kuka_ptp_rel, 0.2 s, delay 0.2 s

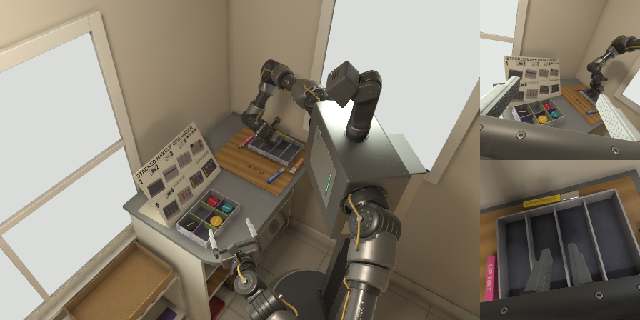R joints 59 75 -119 101 -71 -31 77, 142 -645 93, -41 -46 -79, -75 66 0, 24. L joints 39 59 -51 128 -20 14 -111, 435 115 425, 18 -98 -7, -98 -19 8, 110. Torso joints 904. Base. Camera 479 778 1381, -8 -71 -70, -99 11 0

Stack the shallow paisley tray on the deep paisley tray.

R: PTP_REL {A1 -2.92, A2 -1.46, A3 -0.43, A4 -3.70, A5 4.39, A6 0.47, A7 -2.32}
L: PTP_REL {A1 -0.05, A2 0.06, A3 0.01, A4 0.03, A5 0.05, A6 0.04, A7 -0.02}
